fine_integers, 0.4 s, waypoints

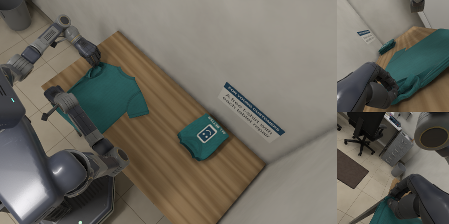R 236 227 837, 0 14 -99, 0 99 14, 0, tips 18 49 120, 23 58 126, 5 53 124, -13 49 122, -27 51 109. L 497 263 837, 1 -41 -91, -13 90 -41, 0, tips 15 -46 121, 20 -54 125, 4 -53 124, -13 -51 122, -28 -53 109. Base. Camera 100 -472 2163, 34 20 -92, 69 -71 10
23591,22670,83702,64,-31336,-2146,0,1813,4873,12048,2259,5829,12623,535,5292,12432,-1254,4910,12162,-2722,5138,10931,49689,26333,83665,1946,-30457,6588,0,1462,-4583,12087,2033,-5387,12504,405,-5270,12378,-1275,-5076,12188,-2755,-5275,10941,0,0,0

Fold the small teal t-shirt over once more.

23590,22672,83705,61,-31337,-2145,0,2008,7532,10397,1930,3404,11501,479,4424,12010,-1249,4961,12148,-2710,5133,10931,49704,27337,84242,2559,-30345,6443,0,1462,-4175,12391,2149,-4973,12501,398,-4932,12506,-1275,-5107,12187,-2766,-5308,10944,-3,0,0
